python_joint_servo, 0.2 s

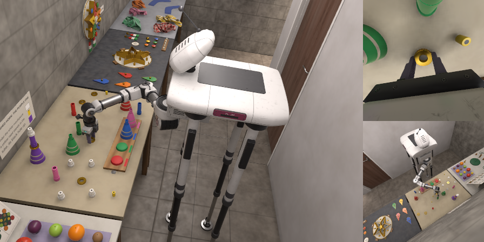R joints 67 81 -99 110 -102 85 -129, 689 -91 14, 0 0 -100, -12 -99 0, 40. Torso joints 662. Base. Camera 148 1165 1301, 1 -77 -63, -99 -12 12
arm.servo_j([1.176, 1.406, -1.733, 1.920, -1.780, 1.482, -2.257])
arm.gripper.move(0.040)
torso.move(0.662)
base.move(0.000, 0.000, 0.000)

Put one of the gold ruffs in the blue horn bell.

arm.servo_j([1.177, 1.420, -1.717, 1.929, -1.763, 1.493, -2.254])
arm.gripper.move(0.030)
